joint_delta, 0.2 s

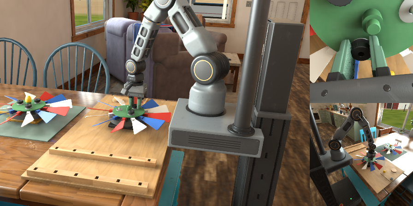R joints 26 33 125 -1 22 68, 383 -163 852, 0 -1 -100, 100 -6 0, 25. Torso joints 530. Base. Camera 77 1111 1353, 15 -92 -35, -98 -18 4

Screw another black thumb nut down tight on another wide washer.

R501499502511496769475 B500500500
